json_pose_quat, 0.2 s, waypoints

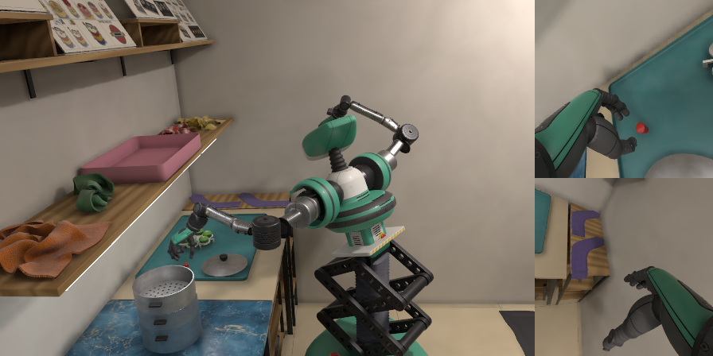R 419 -325 343, 1 0 -100, 100 0 1, 96, tips 15 -12 123, 21 106 124, 4 106 125, -13 107 122, -28 104 102. L 476 566 72, 0 1 -100, -73 -68 0, 38, tips 15 -20 124, 23 -73 125, 6 -74 125, -10 -40 66, -22 -39 60. Base. Camera -886 1450 885, 67 -68 -31, -73 -68 -8
{"right": {"position": [0.419, -0.325, 0.343], "rotation": [0.004, 0.708, 0.706, 0.003], "gripper": 0.096, "thumb": [0.015, -0.012, 0.123], "index": [0.021, 0.106, 0.124], "middle": [0.004, 0.106, 0.125], "ring": [-0.013, 0.107, 0.122], "little": [-0.028, 0.104, 0.102]}, "left": {"position": [0.476, 0.566, 0.072], "rotation": [0.002, -0.916, 0.400, 0.002], "gripper": 0.038, "thumb": [0.015, -0.020, 0.124], "index": [0.023, -0.073, 0.125], "middle": [0.006, -0.074, 0.125], "ring": [-0.010, -0.040, 0.066], "little": [-0.022, -0.039, 0.060]}, "base": [0.000, 0.000, 0.000]}

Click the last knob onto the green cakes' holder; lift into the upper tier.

{"right": {"position": [0.418, -0.325, 0.344]}, "left": {"position": [0.482, 0.561, 0.062], "rotation": [-0.002, -0.912, 0.410, 0.000], "gripper": 0.034, "thumb": [0.015, -0.023, 0.124], "index": [0.023, -0.071, 0.125], "middle": [0.006, -0.071, 0.125]}}
